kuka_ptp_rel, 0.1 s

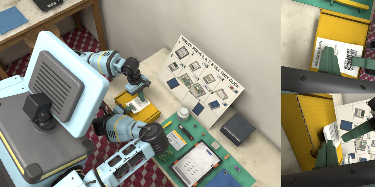R joints 126 7 -123 124 -161 95 39, 487 -1 80, 90 11 -42, 43 1 91, 0. L joints 104 18 -70 83 -95 81 -30, 561 -8 101, 1 -42 -91, -100 1 -1, 0. Torso joints 375. Base. Camera 146 -500 1261, 32 39 -86, 77 -64 0

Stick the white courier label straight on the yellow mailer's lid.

R: GRIP(0.0)
L: GRIP(0.2)
